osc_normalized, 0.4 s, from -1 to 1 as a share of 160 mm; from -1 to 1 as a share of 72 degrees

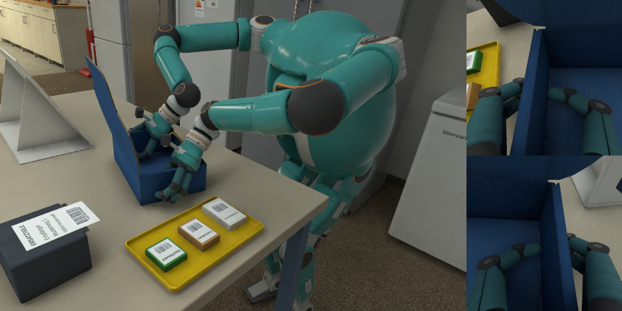R 572 -122 11, 66 -19 -73, -1 -97 24, 7, tips 0 -13 128, 12 12 133, -12 11 130. L 574 122 11, 69 19 -70, 6 -98 -21, 7, tips 0 13 129, 12 -11 132, -12 -10 130. Base. Camera 767 733 443, -48 -76 -45, -86 50 7

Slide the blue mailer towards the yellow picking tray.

[0.000, -0.003, 0.002, -0.002, 0.001, -0.005, 0.89, 0.000, -0.023, 0.010, 0.000, 0.068, 0.046, 0.000, 0.011, 0.005, 0.000, 0.002, -0.001, 0.001, 0.001, 0.004, 0.91, 0.000, 0.028, 0.008, 0.000, -0.050, 0.033, 0.000, -0.013, 0.001, 0.000, 0.000, 0.000]
